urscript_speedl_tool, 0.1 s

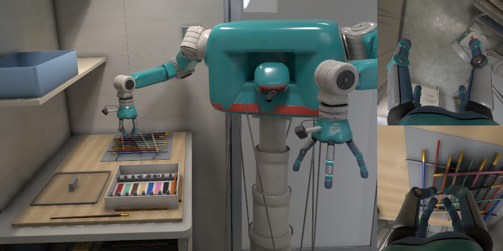R -269 513 1574, 0 100 -2, 59 2 81, 20, tips 0 -16 124, 16 0 123, 0 17 123, -17 0 123. L 305 376 838, 0 100 0, -94 0 35, 126, tips 0 73 123, 73 0 123, 0 -73 123, -73 0 123. Base. Camera 1387, -1 29 96, 100 4 0

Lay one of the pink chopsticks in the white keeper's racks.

speedl(in_tool([0.216, 0.120, 0.034, 0.00, 0.02, -0.09]), a=5) # right
rq_move(214) # right
set_thumb([0.000, 0.000, 0.000]) # right
set_index([0.000, 0.000, 0.000]) # right
set_middle([0.000, 0.000, 0.000]) # right
set_ring([0.000, 0.000, 0.000]) # right
speedl(in_tool([0.000, 0.000, 0.000, 0.00, 0.00, 0.00]), a=5) # left
rq_move(0) # left
set_thumb([0.000, 0.000, 0.000]) # left
set_index([0.000, 0.000, 0.000]) # left
set_middle([0.000, 0.000, 0.000]) # left
set_ring([0.000, 0.000, 0.000]) # left
set_base([0.000, 0.000, 0.00])
